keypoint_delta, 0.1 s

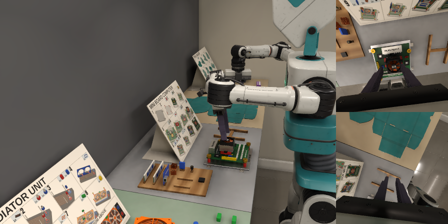R 343 554 1588, 0 100 0, 100 0 -9, 26. L 234 604 1288, 16 99 -5, 31 0 95, 63. Base. Camera 722, -1 36 93, 100 3 0

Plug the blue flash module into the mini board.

R499500500505499499496499500 L467492480484500466508500536 B500500500
